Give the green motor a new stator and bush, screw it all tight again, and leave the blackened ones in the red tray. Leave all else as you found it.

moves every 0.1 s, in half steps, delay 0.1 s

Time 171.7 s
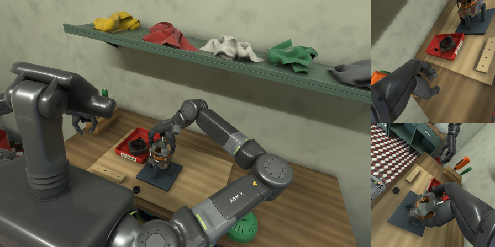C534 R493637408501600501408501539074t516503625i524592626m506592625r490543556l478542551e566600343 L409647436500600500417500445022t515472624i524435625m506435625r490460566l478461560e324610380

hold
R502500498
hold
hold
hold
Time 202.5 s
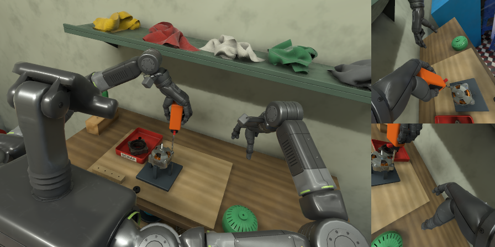C534 R563614393500600500477500597091t515494624i523600626m506600625r490541566l478539560e580597299 L503606412497600503401497512036t510477624i522424625m505426626r487428622l472428609e412593417

L493508495504500497500
L495506497
L498504498
hold
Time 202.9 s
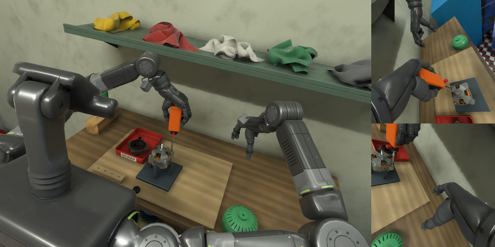C534 R563614393500600500477500597091t515494624i523600626m506600625r490541566l478539560e580597299 L503608412499600505401498512036t507477623i522425625m505426626r487427622l472428609e411595418

hold
L498492500e500490498
L496484499
L497482496
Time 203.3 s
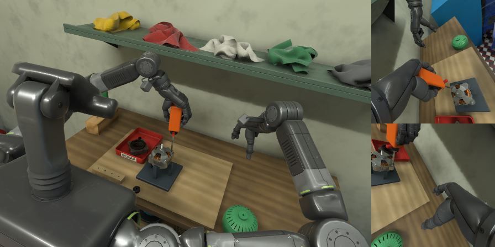C534 R563614393500600500477500597091t515494624i523600626m506600625r490541566l478539560e580597299 L503608412498600505401498512036t507477623i522425625m505426626r487427622l472428609e411594418

L498488492
L498500492
L497506495
L496510499
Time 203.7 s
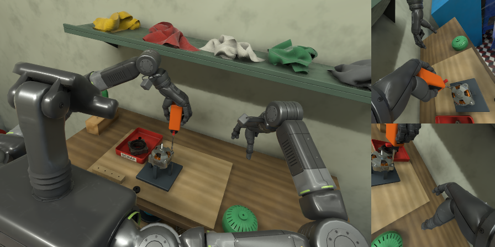C534 R563614393500600500477500597091t515494624i523600626m506600625r490541566l478539560e580597299 L503606411498600505401498512036t507477623i522425625m505426626r487427622l472428609e411593418

L496508501
L498504498
hold
hold
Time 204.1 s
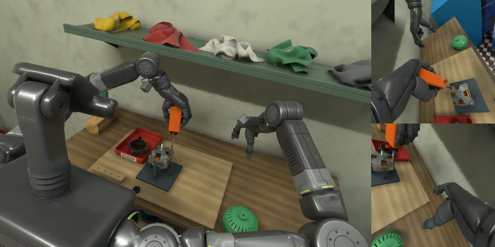C534 R563614392500600500477500597091t515494624i523600626m506600625r490541566l478539560e580597299 L503608411499600505401498512036t507477623i522425625m505426626r487427622l472428609e411594418

hold
Li499517496m500515496r500507498
hold
hold
